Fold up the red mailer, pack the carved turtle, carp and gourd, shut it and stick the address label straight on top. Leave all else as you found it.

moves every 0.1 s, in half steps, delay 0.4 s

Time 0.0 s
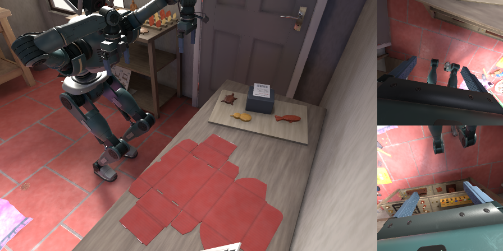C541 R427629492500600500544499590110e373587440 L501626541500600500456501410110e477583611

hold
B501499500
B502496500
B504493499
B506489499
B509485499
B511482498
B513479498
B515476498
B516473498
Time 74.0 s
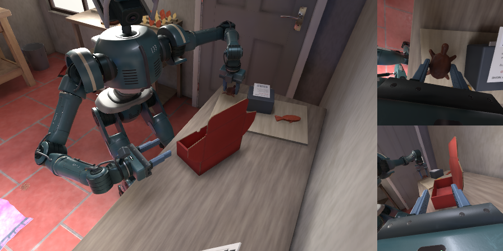C541 R486641388577500564564500423055e383662394 L554659504510599512580500440050e552616572

L466502407498564500500
L465504409500564500500
L464504406500566500500e515490407
L462502406500566502500e508484409
L463500408498564500500e503488414
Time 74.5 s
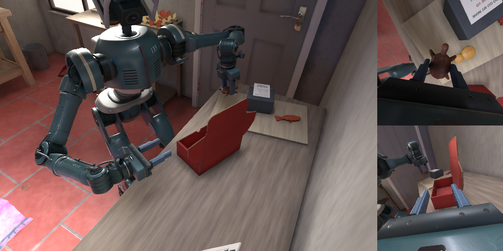C541 R486641388577500564564500423055e383663394 L546654482515599505532500405050e562616548

L463502408498564500500e497496413
Re503504503 L463502408498564501500e494498418
L463504408500564502500
L463502410500564500500
L463502410498560500500
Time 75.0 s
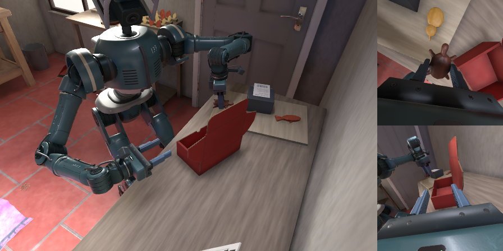C541 R486641388577500563563500423055e383662394 L536655457515599496472500404050e564614523

L460502403498542500500
L461502408498520500500
L476500440
L493500480
hold
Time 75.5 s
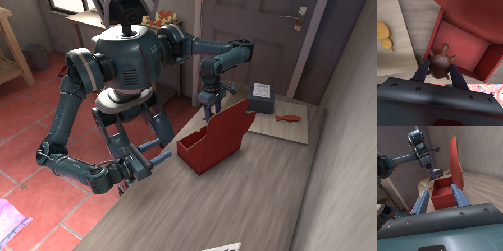C541 R486641388577500563563500423055e384663395 L527656435511599489428500430050e559614501

hold
hold
hold
L501526502
L504552501
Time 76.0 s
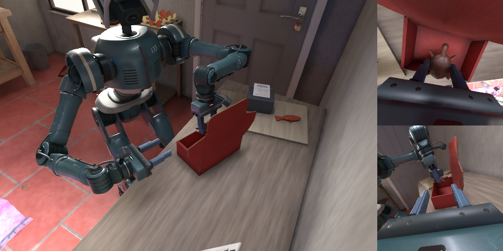C541 R486641388577500564564500423055e384663395 L523656424510599488425500434050e556614494

L504564501
L502562500
L500564500
L500560500
L500544500
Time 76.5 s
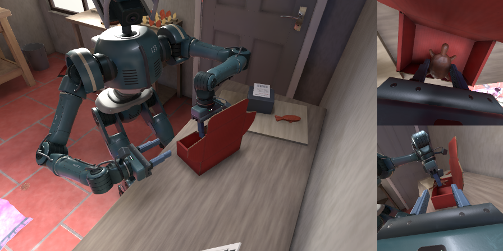C541 R486641388577500564564500423055e384663395 L523667424510599488425500434050e556618495

L500528500
L500520500
L500520500
hold
L500504500500500500510
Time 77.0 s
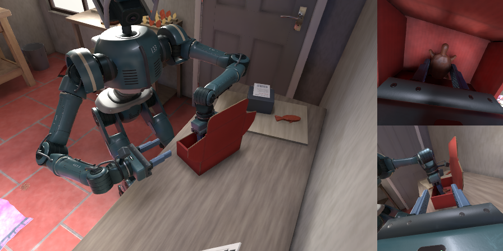C541 R486641388577500564564500423055e384663395 L523678424511599488425500434050e556625495

L500500500500500500508
L500500500
hold
hold
hold
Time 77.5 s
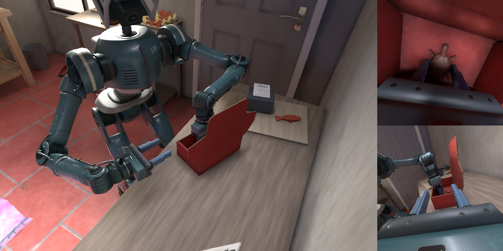C541 R486641388577500564564500423055e384663395 L523681424511599488425500434058e556626495

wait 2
L500456500
L500412500
L503390503500498500500
L510400511502492500506
L536430530502484500500
L562462551500478500500
L579486563500476500500
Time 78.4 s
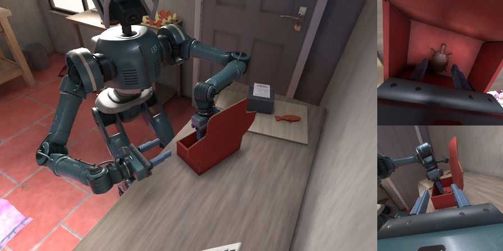C541 R486641388577500564564500423055e384663395 L524663425511599488426500433058e556619495

L580496566500476500500
L582500568500476500500
L582500568500476500500
L582500566500476500500
L582502566502476500500
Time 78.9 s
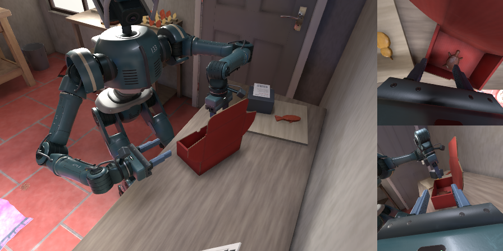C541 R486641388577500564564500423055e384663395 L541655439513599491441500419064e562615511

L586500559502476500500
L593498550500476498500
L597498539500476498500e497492538
L602498530500476500500
L604494522500476500500
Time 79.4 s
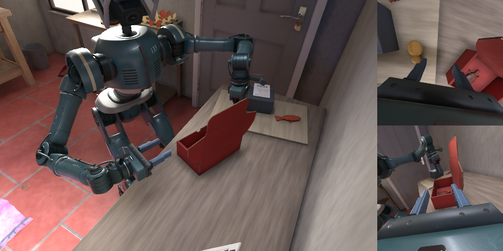C541 R486641388577500564564500423055e384663395 L562655455514599494459500409064e565616532

R500500500 L602494521500476500500
L602496521500476498500
L604496522500476498500
L604496522500476498500
L596498520500478500500
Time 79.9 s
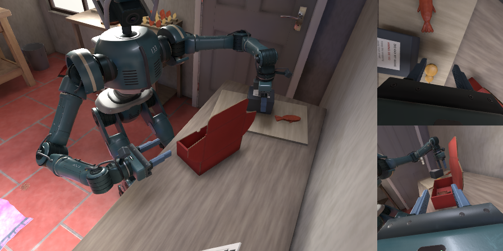C541 R486641388577500564564500423055e384664395 L589655464514599497480500402064e564615537

L559498513499486498500
L522498503
L502498499500500498500
hold
hold
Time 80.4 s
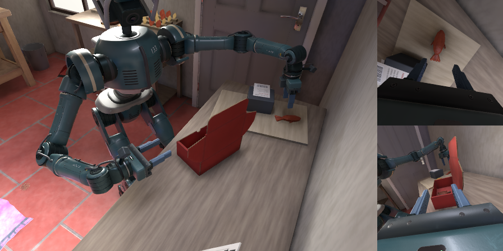C541 R486641388577500563563500423055e384664395 L613654470515599500500500400064e564614531

hold
L517526504500502500496
L537552509
L543566511
L535568507
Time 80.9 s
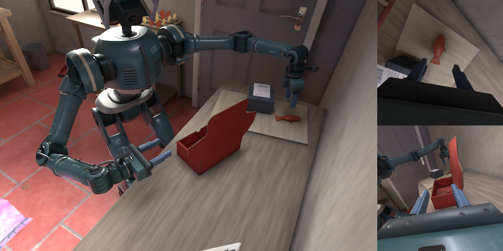C541 R486641388577500564564500423055e384664395 L614654469516599500500500400064e564614531

L526572504
L516570500498502500500
L510556500
L506538501
L502518500
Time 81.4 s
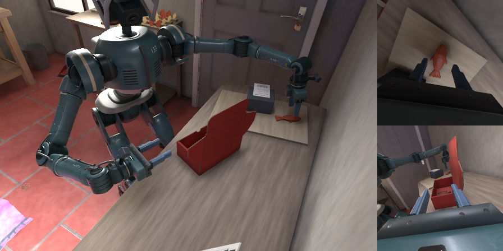C541 R486641388577500564564500423055e384664395 L623672472515599500499500400060e565620528

hold
hold
L500502498500500500496
hold
L500502498500500500496
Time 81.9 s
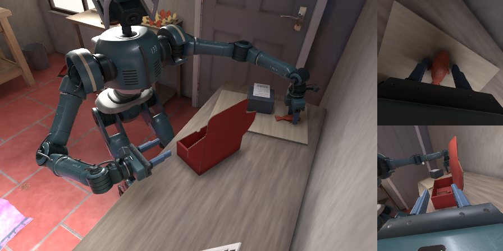C541 R486641388577500564564500423055e384664395 L624679472516599499498500400060e564623527

hold
L500502498500500500496
hold
L500502498498500500496
hold
L498502500500500500496
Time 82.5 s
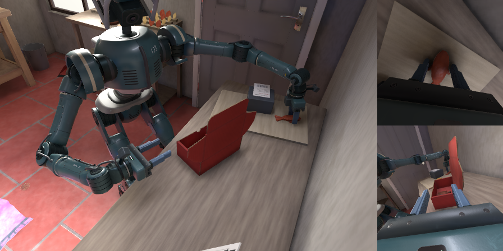C541 R486641388577500564564500423055e384664395 L624679472516599500498501400049e564623527

hold
L500502500500500500496
hold
L500502500500500500496
hold
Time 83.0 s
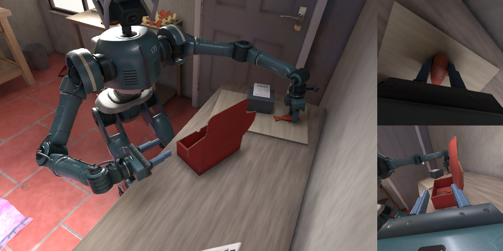C541 R486641388577500564564500423055e384664395 L624679472516599500498500400041e564623527

L500502500500500502496
hold
hold
L500454500
L496408499500502500500
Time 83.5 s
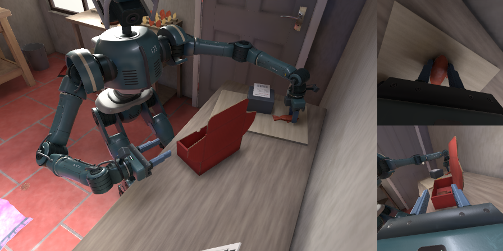C541 R486641388577500564564500423055e384664395 L624679472516599500498500400036e564623527

L483386496499512498500
L465400493500522500500
L433436487502526500500
L404472480500528500500
L390494477500528500500
